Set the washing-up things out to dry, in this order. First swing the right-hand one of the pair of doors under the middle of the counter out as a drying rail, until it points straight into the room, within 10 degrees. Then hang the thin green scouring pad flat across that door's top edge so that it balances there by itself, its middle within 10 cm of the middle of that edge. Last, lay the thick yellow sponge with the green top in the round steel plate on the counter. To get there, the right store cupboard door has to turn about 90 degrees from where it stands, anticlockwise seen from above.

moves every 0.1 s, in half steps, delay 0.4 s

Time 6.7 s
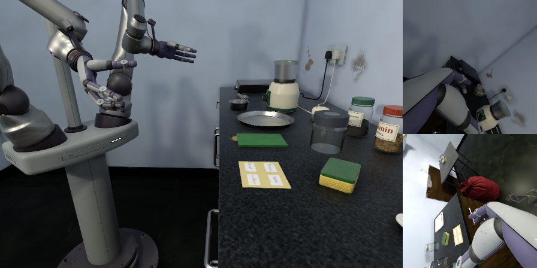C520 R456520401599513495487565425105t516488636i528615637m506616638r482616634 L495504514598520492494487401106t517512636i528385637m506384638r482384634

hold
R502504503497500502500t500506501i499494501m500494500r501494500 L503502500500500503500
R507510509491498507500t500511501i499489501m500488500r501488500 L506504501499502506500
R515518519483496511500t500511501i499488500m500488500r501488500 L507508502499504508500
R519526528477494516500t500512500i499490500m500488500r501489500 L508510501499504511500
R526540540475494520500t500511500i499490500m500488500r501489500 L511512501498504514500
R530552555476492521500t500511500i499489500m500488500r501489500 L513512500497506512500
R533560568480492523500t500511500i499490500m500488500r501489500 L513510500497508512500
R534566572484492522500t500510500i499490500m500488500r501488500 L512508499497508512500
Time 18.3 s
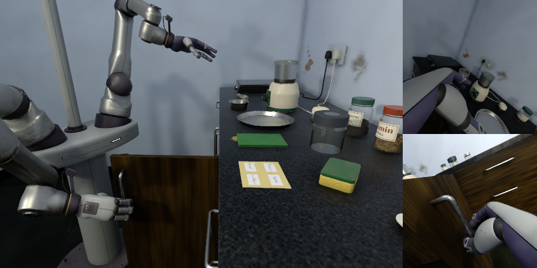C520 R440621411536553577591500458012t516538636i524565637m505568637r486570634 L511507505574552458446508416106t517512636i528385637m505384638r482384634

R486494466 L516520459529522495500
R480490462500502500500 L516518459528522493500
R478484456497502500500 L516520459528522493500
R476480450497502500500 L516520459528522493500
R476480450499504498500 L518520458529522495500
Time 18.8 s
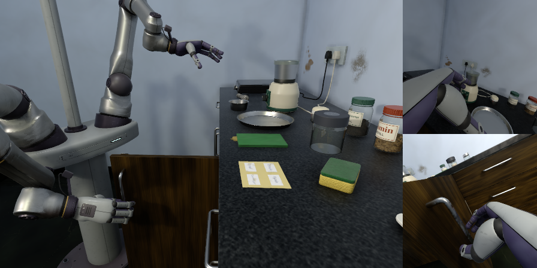C520 R439621408536552578591500458039t517524637i525579638m505580638r486580634 L515512495568561458431533435106t517512636i528385637m505384638r482384634

R481482459499504498500 L518520458529522495500
R489488476 L518520458528522493500
R495496491 L518522455528522493500
R499500498 L518522455528520493500
L519522457528522493500
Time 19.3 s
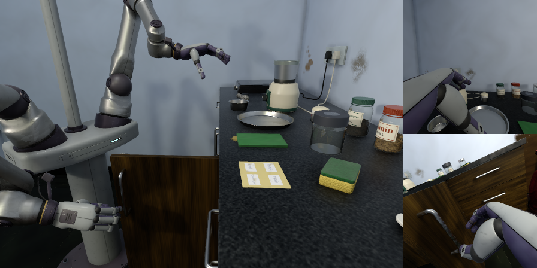C520 R432616394539553575589499455040t517524637i525580638m505580638r486580634 L520519482562569463422552466106t517512636i528385637m505384638r482384634

L518520458528522493500
L517522456529522492500
L517522454529522492500
L518522455528522493500
L518522455528522493500
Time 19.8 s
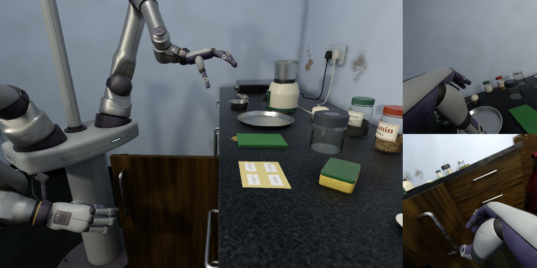C520 R432615393539553575589499455040t517524637i525580638m506580638r486580634 L524525472559574469421561496106t517512636i528385637m505384638r482384634

L518522458527522492500
L516522459527522492500
L516522459527522492500
L517522456528522491500
L516522459528522491500
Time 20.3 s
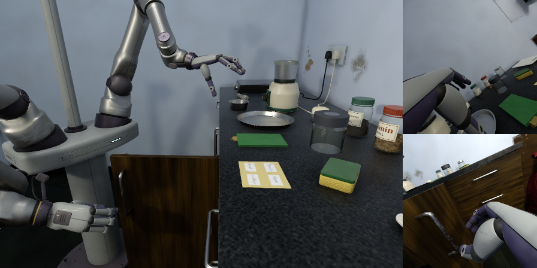C520 R432615393539553575589499455040t517524637i525580638m505580638r486580634 L529531460559578478428563529106t517512636i528385637m506384638r482384634

L515520460527522492500
L515520460525522490500
L512522460525524490500
L512522463525524490500
L513520465526522487500
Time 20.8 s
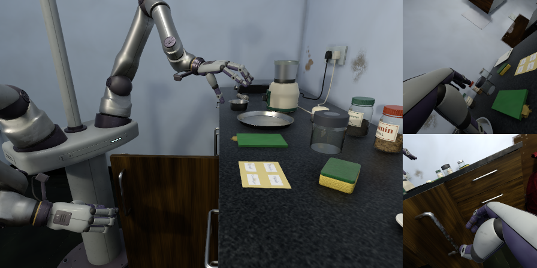C520 R432615393539553575589499455040t517524637i525580638m505580638r486580634 L534538449561578486443556560106t517512636i528385637m506384638r482384634

L513518465526522487500
L510518464526524487500
L510518467524524489500
L511516469523524487500
L512516470525524486500
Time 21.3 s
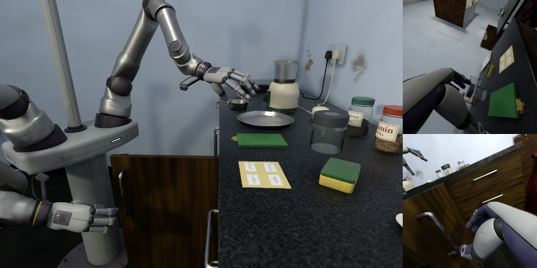C520 R432615393539553575589499455040t517524637i525580638m506580638r486580634 L538544437567574492466540585106t517512636i528385637m505384638r482384634

L516514472523522484500
L522514473522522483500
L529522475522520486500
L535536480518514491500
L531546488512508496500
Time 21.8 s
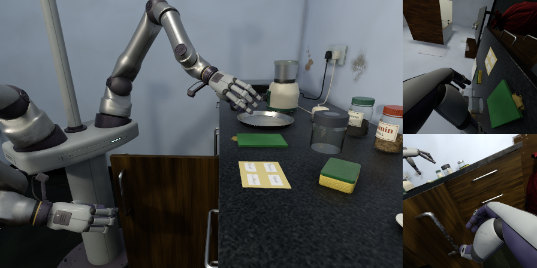C520 R432615393539553575589499455040t517524637i525580638m505580638r486580634 L541548430574567493488523597106t517512636i528385637m505384638r482384634

L520544497505502503500
L510532500
L503514500
hold
hold
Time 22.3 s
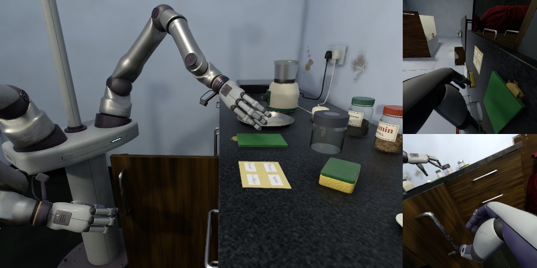C520 R432615393539553575589499455040t517524637i525580638m506580638r486580634 L549557425578562493503508600106t517512636i528385637m506384638r482384634

L500502500
L506518501500498503500
L511534501501498504500
L514542502502498506500
L510542500501500507500
L507534499
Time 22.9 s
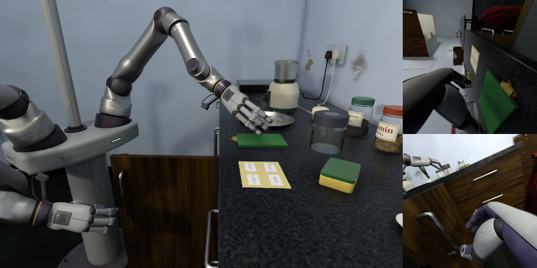C520 R432615393539553575589499455040t517524637i525580638m506580638r486580634 L550560425577563493503508600106t517512636i528385637m506384638r482384634

L503522500500500503500
L500514500
hold
hold
Lt503497501i500503501m500503500r500503500
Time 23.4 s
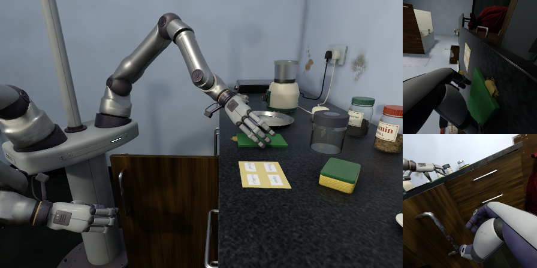C520 R432615393539553575589499455040t517524637i525580638m505580638r486580634 L553570425574567494501507600106t517512636i528385637m506384638r482384634

Lt502492501i499508501m500508500r501508500
Lt502498501i500504501m500501500r500505500
Lt502491502i499506501m500503500r501507500
Lt503488503i499508502m500504500
Lt503487503i499509502r500504500
L498504501r500502500
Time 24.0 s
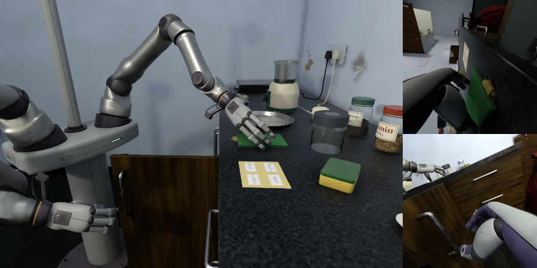C520 R432615393539553575589499455040t517524637i525580638m505580638r486580634 L553571425574567494501507600104t514509636i528388638m505389638r483390634

L498494501501500502500
L500480500
L501464494t502497500
L499458488
L498462481i500502500m500501500
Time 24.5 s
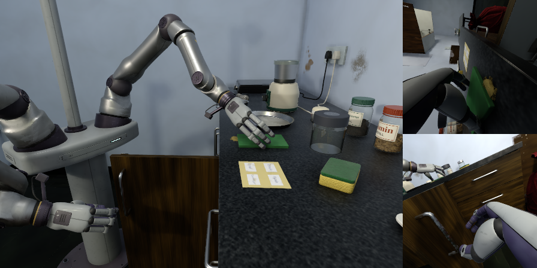C520 R432615393539553575589499455040t517524637i525580638m506580638r486580634 L553571425574567494501508600089t514499639i528393639m506393638r483395634

L497472477500502497500r500501500
L498484484t500499500i500502500
L499494496t500498500m500501500
Lr500501500
L500500500m500501500
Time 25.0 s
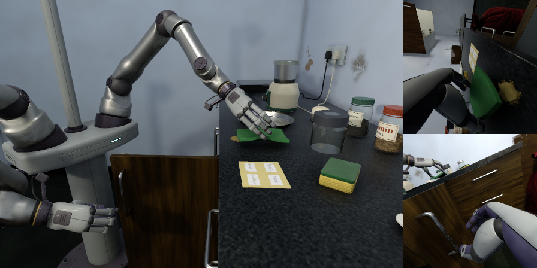C520 R432615393539553575589499455040t517524637i525580638m506580638r486580634 L552562422574567494501508600084t517496639i527396639m506394638r483395634

L497502500i500502500m500501500r500501500
L482502499499498498500r500501500
L462502494t500499499m500501500
L439502487t500498499r500501500
L422502482i500501500m500501500r500501500
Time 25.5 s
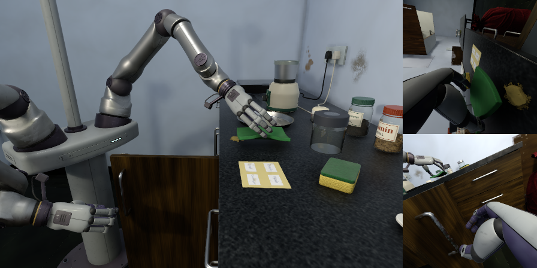C520 R432615393539553575589499455040t517524637i525580638m505580638r486580634 L552561421574567494502507600082t517494639i527397639m505395638r483396634

L415502485501500502500t500498500i500503500m500502500r500503500
L412502488t500499500i500502500r500503500
L409504490t500502499i500500499r500503500
L407504494t500503499
L409504500t500503499r500502500
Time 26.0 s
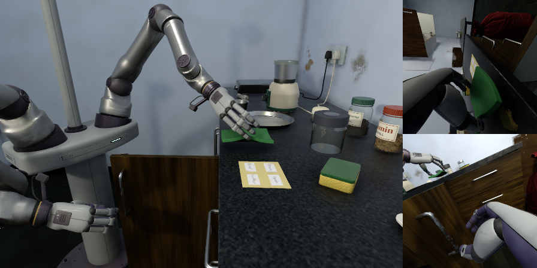C520 R432615393539553575589499455040t517524637i525580638m506580638r486580634 L537561418575566494501508600079t517493638i527399639m506396638r484398634

L407504502501498502500i500501500m500502500r500503500
L407504504
L410504505500500500500r500502500
L411512506
L420524505500502500500r500501500
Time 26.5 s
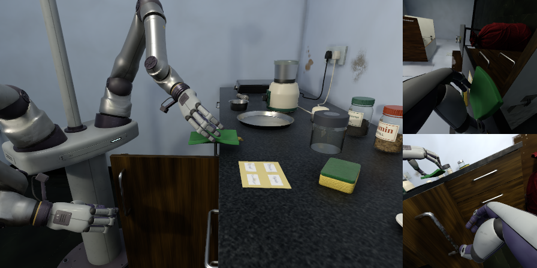C520 R432615393539553575589499455040t517524637i525580638m506580638r486580634 L509562416574567494501508600082t517497637i527399638m506398638r484402634

L444548503501500502500
L473566501
L489562499t499500500
L494544499499500498500
L500522500
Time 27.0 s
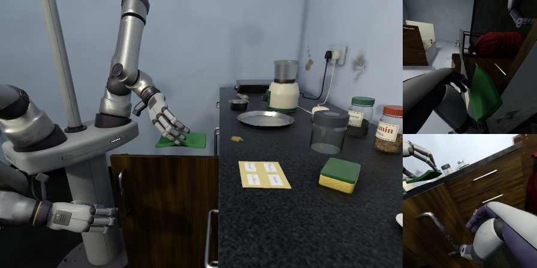C520 R432615393539553575589499455040t517524637i525580638m505580638r486580634 L488566417574566494501508600081t517497637i527399638m506399638r484404634

hold
L500502500
Lt501500500
Rt500497500i500502501m500502501r500502500 Li500501500
Rt500492500i501508501m500507501r499508500 L500500497t501503500i500497500m500497500r500495501
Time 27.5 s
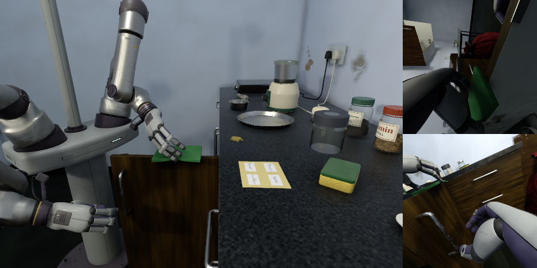C520 R432615393539553575589499455040t517524637i525580638m505580638r486580634 L486578417575566494501508600082t516498637i527399638m505399638r484404634

Rt500487500i501513500m500513500r499513500 L500500497502500499500t500509500i501492500m500490500r499487501
Rt500484500i502516500m500516500r499515500 L500500497t500512499i501492500m500486500r498482500
Rt500482500i502517500m500517500r498517500 L500498497t500510499i501490499m500489500r499486499
Rt500483500i502517500m500517500r498517500 Lr499492499
Rt500484499i501513500m500517500r498518500
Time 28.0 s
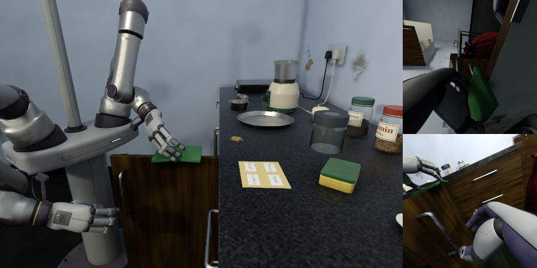C520 R432615393539553575589499455049t517519637i526585638m505585638r485585634 L486578417575566494501508600087t516501637i527397638m505397638r484401634

Rt500488498m500512499
Ri501506499
hold
L500498500
L499486498
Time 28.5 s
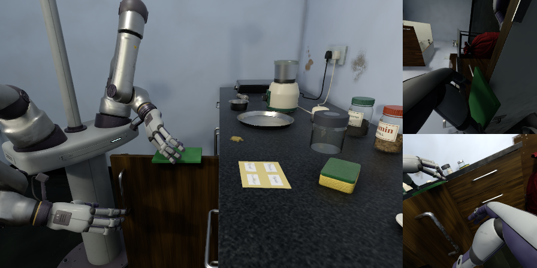C520 R432615393539553575589499455105t516490636i528611638m506614638r483614634 L486578417575566495501507600106t516513636i528385637m506384638r482384634

L499470498
L503456500498498501500
L510450500498494504500
L522456493497484510500
L532462483494476515500
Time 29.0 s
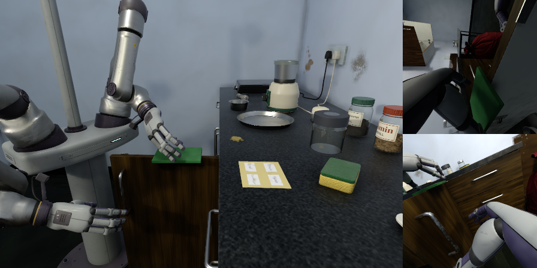C520 R432615393539553575589499455105t516487635i528615637m506616638r482616634 L486574417575566495501507600106t516513636i528385637m505384638r482384634

L543462474491474517500
L551458468486474518500
L561462465483474521500
L571470464482476519500
L580480463482476519500
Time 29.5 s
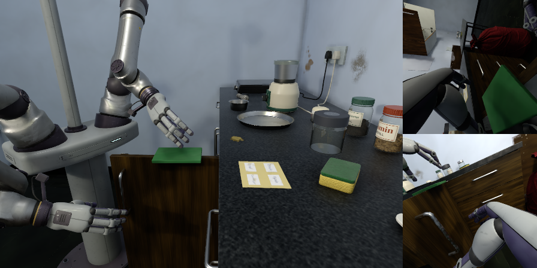C520 R432615393539553575589499455105t516487635i528615637m505616638r482616634 L491564414569572502486510599106t516513636i528385637m506384638r482384634

L587488462480476520500
L590494462479478519500
L590496462476480519500
L592500461475480517500
L593500463474478515500
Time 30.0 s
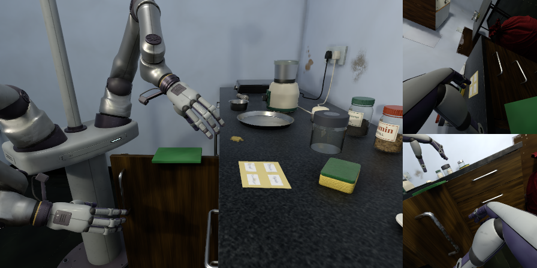C520 R432615393539553575589499455105t516487635i528615637m506616638r482616634 L510556404554584505460520589106t516513636i528385637m506384638r482384634

L588500464474480515500
L586498463473482514500
L583500460473482511500
L576502461475484510500
L560508466479490506500
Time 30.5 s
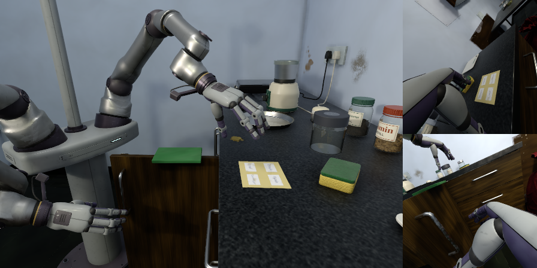C520 R432615393539553575589499455105t516487635i528615637m505616638r482616634 L534556394539592495439530573106t516513636i528385637m505384638r482384634

L543510474484494502500
L520506484
hold
hold
L500502500
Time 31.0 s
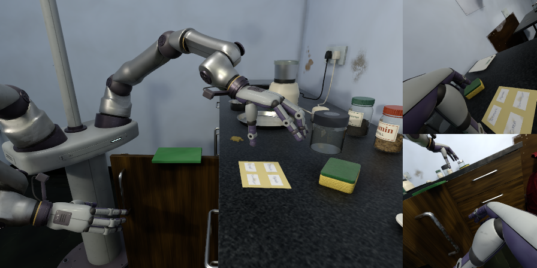C520 R432615393539553575589499455105t516487635i528615637m505616638r482616634 L553556384532593480427538557106t516513636i528385637m506384638r482384634

hold
Lt519489503i501493497m500496500r500499500
Lt553457496i502481491m500481496r499491497
Lt564425477i504466478m500471493r498481493
Lt539405455i504468476m500459480r497470485
Lt497416452m500469482r497468478
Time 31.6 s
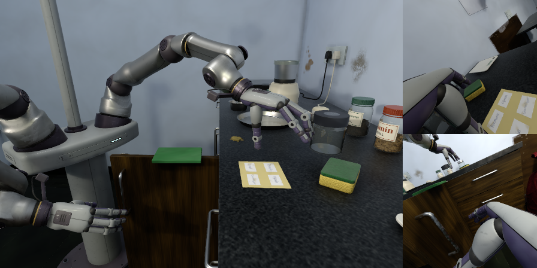C520 R432615393539553575589499455105t516487635i528615637m506616638r482616634 L555557383532592478426539556106t517512636i528385637m506384638r482384634

Lt479448469m500482486r498482487
Lt480477487i500497496m500491491r499489490
Lt488491495i500497496m500494493r499494493
L502502499i500497496
L509516493i500497496
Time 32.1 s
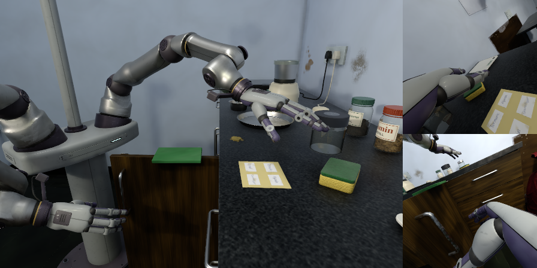C520 R432615393539553575589499455105t516487635i528615637m506616638r482616634 L555557383532592478426539556051t584411597i533347612m506340621r479352619

L520534487498500501500i500499498r500499499
L528554481
L533564477497498500500
L531570475496498498500
L527562479496500495500
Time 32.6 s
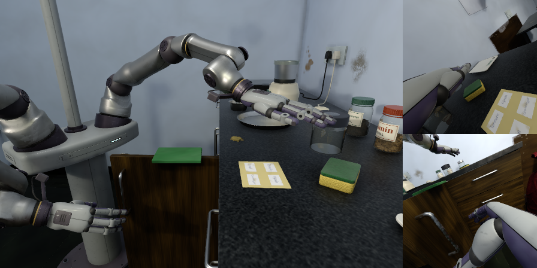C520 R432615393539553575589499455105t516487635i528615637m505616637r482616634 L556558382532592478426539556033t561386582i533341606m506330611r478340606

L520554484496502495500
L514546489495502497500
L508536491
L505528496496500498500
L501516502497500500500
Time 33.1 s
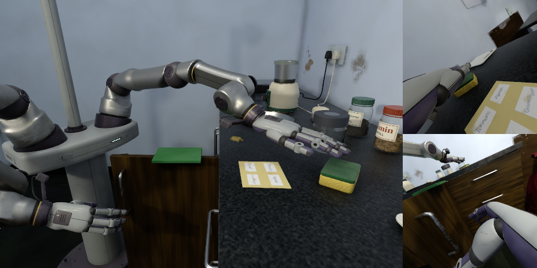C520 R432615393539553575589499455105t516487635i528615637m505616637r482616634 L564575376533592477426540554033t561386582i533341605m506330611r478340606

L495506507502502503500
L490502510504502505500i500501501
L488500514505500506500i500501502m500501502
L485498520508500507500
L483496524508500507500m500502503r500502502
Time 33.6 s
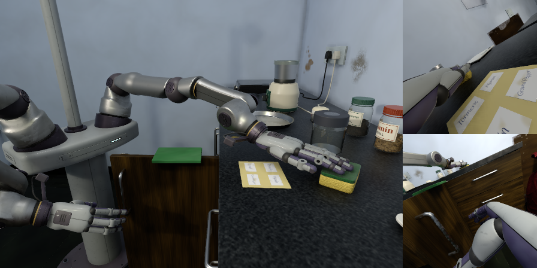C520 R432615393539553575589499455105t516487635i528615637m505616637r482616634 L566583375534590473428544553034t561386582i534341604m506329610r478339605

L481494528507500505500i500502503
L476496531505502506500i500502502
L475498533r500502502
L475502533502502503500i500501501m500502502
L475502530504502505500i500501500
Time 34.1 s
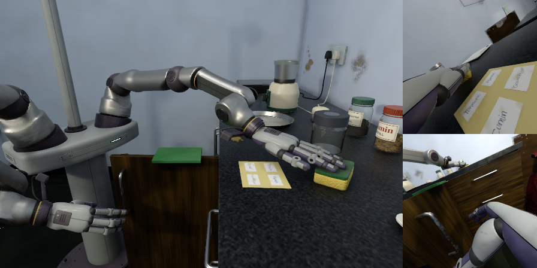C520 R432615393539553575589499455105t516487635i528615637m506616638r482616634 L562582379531592477427539556035t561386582i534340604m506329609r478339605

L479500529m500503503r500501502
L484494522500500500500i500502502
L489482511498498497500
L493464501496496495500
L498452494493492495500i500499500m500499499r500500499
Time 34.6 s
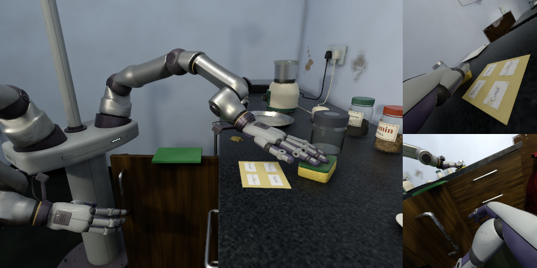C520 R432615393539553575589499455105t516487635i528615637m506616638r482616634 L556581387528594478427535559034t561386582i534341605m506329610r478340605

L502446493490488497500i500499499r500499499
L505446491487484500500
L509448493486480501500m500499499
L509454493484480502500i500499499
L511462494482480504500r500499499
